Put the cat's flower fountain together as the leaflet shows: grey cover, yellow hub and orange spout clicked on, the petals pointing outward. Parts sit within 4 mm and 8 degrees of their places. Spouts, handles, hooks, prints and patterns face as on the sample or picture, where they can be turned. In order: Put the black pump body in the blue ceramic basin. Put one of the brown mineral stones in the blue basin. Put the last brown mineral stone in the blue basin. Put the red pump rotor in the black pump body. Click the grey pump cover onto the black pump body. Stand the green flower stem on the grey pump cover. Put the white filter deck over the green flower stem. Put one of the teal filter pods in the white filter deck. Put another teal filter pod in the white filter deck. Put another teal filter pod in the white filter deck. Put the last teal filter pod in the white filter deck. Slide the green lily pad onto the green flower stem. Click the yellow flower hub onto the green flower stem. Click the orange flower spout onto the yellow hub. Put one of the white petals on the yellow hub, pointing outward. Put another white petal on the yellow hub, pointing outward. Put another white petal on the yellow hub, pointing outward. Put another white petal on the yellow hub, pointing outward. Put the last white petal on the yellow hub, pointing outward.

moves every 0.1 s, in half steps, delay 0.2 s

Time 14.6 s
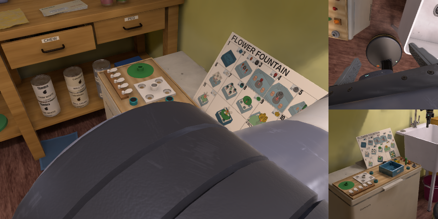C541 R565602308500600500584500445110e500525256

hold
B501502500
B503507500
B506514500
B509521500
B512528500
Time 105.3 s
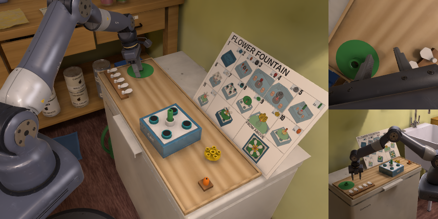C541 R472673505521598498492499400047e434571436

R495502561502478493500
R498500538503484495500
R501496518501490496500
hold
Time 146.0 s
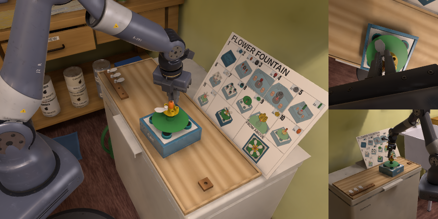C541 R508648425508598516590499456008e446536384

R498500499499498502500
R499498498
R499496498
R499490498500502500500
R500482500
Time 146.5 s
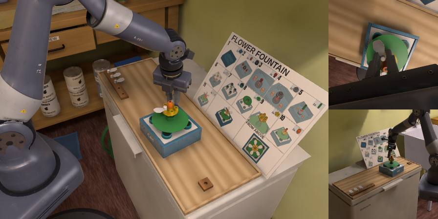C541 R508648424507599515590500457015e446536384

R495466505500504500500
R486458516500508500500
R463482541498512501500
R441516565496514501500
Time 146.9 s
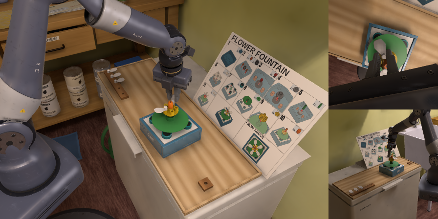C541 R508644425507599515589500455015e444535383

R431536576497514503500
R431542576499516502500
R435544573499516502500
R433544574499514502513
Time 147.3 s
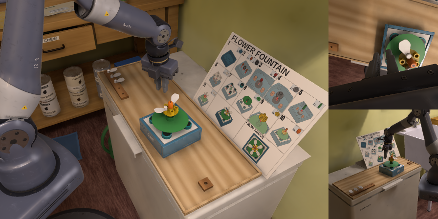C541 R496645438508599512584500446015e440535389

R433544576499514502500
R437542575499516502500
R435542575499516502500
R435542573499514502500
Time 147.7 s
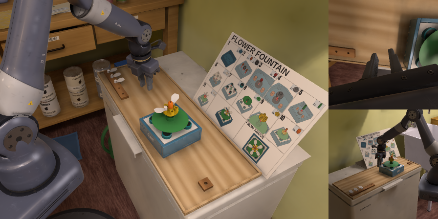C541 R482655454508599510578500437028e438539401

R435540575499514502500
R436538577499516502500
R434536578501516502500
R434534578501516504500
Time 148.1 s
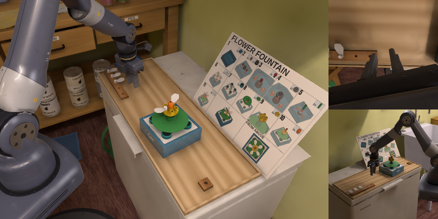C541 R467665471507600507570500428028e434547415

R442524569499514504500
R450518563499514502500
R464510545501512502500
R477504529501510502500
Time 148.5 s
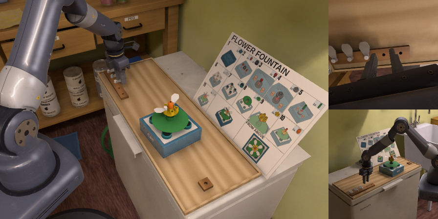C541 R453672488505600505561500420028e429556427

R491498513501506502500
R497498503
hold
hold
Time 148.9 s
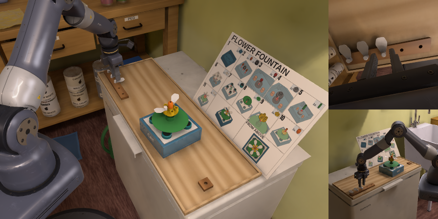C541 R447674496505600504554501416028e426561432

R501508498
R501520498500498500500
R501520498500496500500
R502514499502498499478
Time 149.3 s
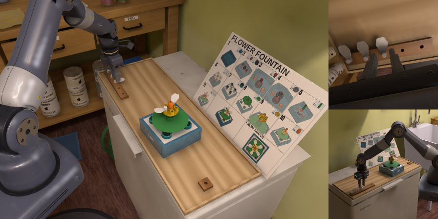C541 R447675496504600504554501416028e426561432

hold
hold
hold
hold
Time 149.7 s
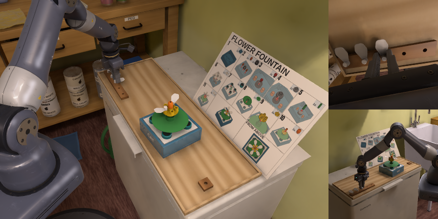C541 R447678496505600504555501417013e426563433

hold
hold
hold
hold
R499482498
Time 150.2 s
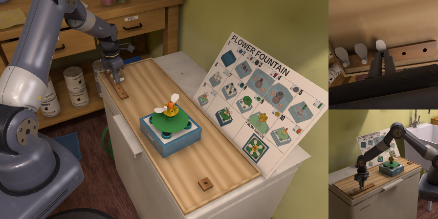C541 R447678496505600504555501417008e426563433

R503464495
R519446476500504500500
R540436456500508500500
R557430442501512498500
R565434433501516498500
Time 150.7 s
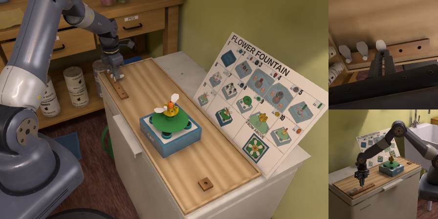C541 R449672494505600504554501416008e427559430

R572438427501516498500
R575446424501516496500
R577452422501516496500
R579456421499516498500
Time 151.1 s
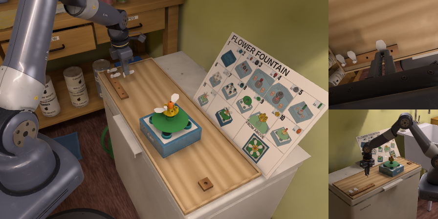C541 R463657481507600505545502411008e431547417

R580460419499516496500
R578466419499514496500
R579470417501516496500
R579474415501516496500
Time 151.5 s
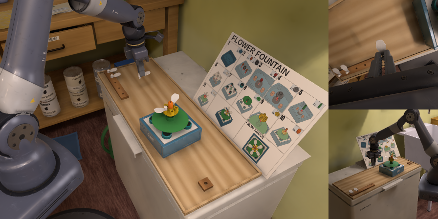C541 R481648463510599504534501406008e435540404

R579476415499516496500
R580480411499516496500
R577486409499516496500
R569492409499516496500
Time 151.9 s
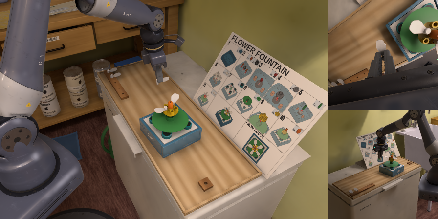C541 R498642445513599504523501403008e440537394

R552500414501516496500
R530508424501514496500
R503514450499512496500
R486514477499512496500
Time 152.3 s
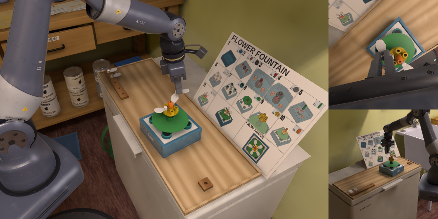C541 R513640425516599502510501401008e444536386

R483508492
hold
hold
hold
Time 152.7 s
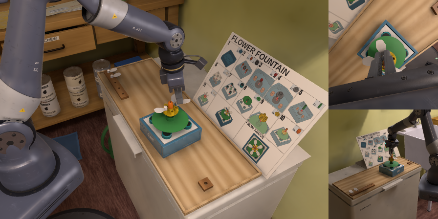C541 R512643418518598501503500400008e443535383

hold
hold
R498500501
R499500502
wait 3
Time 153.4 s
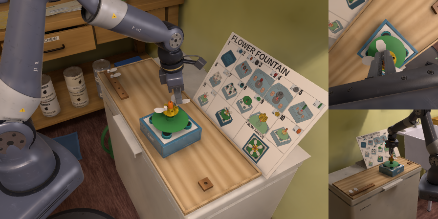C541 R512643419518598501503500400008e443535384

R499500498
R497502497
R497504497500498500500
R498504499
R498508499
R499508498
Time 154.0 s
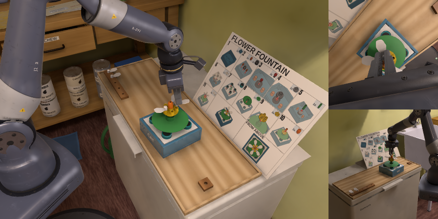C541 R512644418518598501503500400008e443535384

R500508500
R500508500
R499510498
R499510498
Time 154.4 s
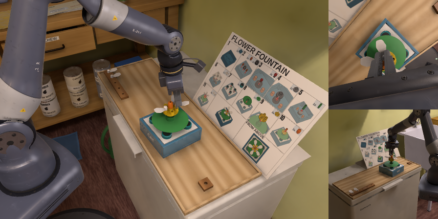C541 R512646418518598501504500400008e444535384

R498510499
R498512499
R498512501
hold
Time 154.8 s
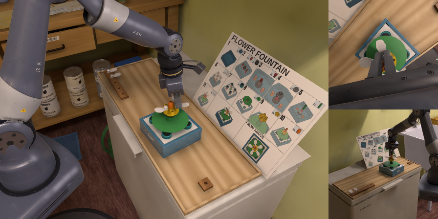C541 R512647418518598501504500400008e445536385

R498506499
hold
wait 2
R498502499499500502507
R498500499
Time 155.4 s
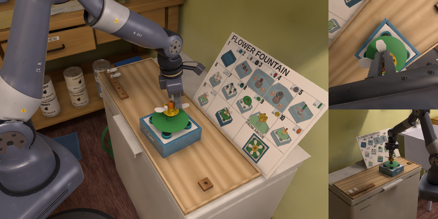C541 R512648418518598501504500400008e445536385

R500498500500500500500
R500496500
R499492498
R499482502
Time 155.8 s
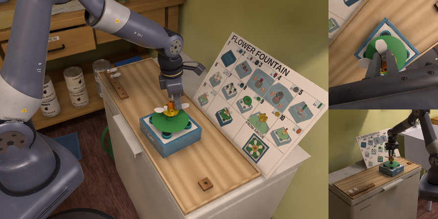C541 R512648418517598500504500400015e445536385

R497462521500498500500
R490450542501496502500
R465470563501494502500
R440498578499492502500
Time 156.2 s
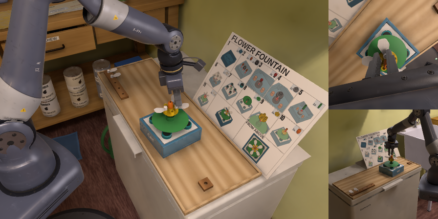C541 R512644420517598500504500400015e443535385

R427518583499490502500
R426528580501490504500
R427534575501490504500
R425536576501492504513
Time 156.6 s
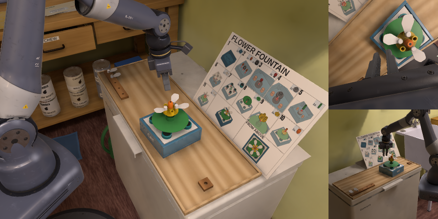C541 R500642437516599501510499401015e439535391

R425540576499492504500
R427540575501490502500
R431538574501490502500
R431538574501492504500
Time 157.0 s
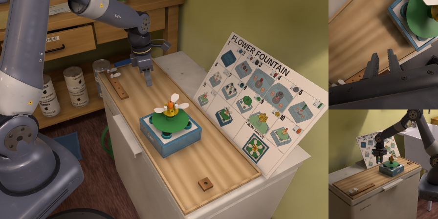C541 R484650454513599501517499401027e436538401

R429540577499492504500
R432538578499490504500
R434538578501490504500
R434536579501490504500
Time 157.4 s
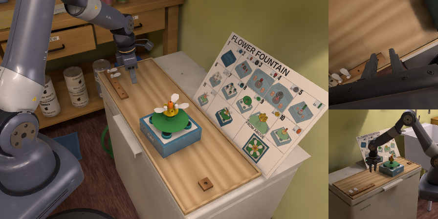C541 R468659471511599501524499403028e432545413

R435536583501490502500
R439534582501492502500
R445530574501492504500
R453524566499490504500
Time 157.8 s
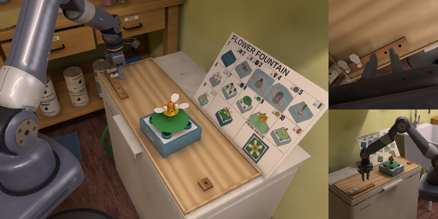C541 R453667489509600501531499405028e427555426

R467516548499492502500
R481508530501494502500
R491502513
hold
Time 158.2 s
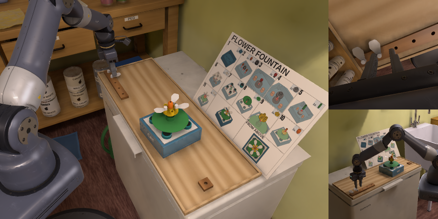C541 R443673504507600500537498407028e423566436

hold
R501498498
hold
hold
hold
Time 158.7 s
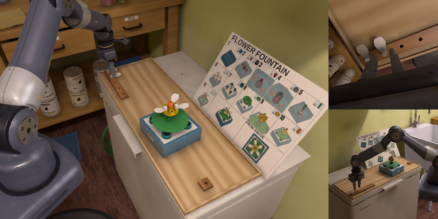C541 R442674506506600501538499408028e422567437

R503496495
hold
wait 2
R500510500
R500520500
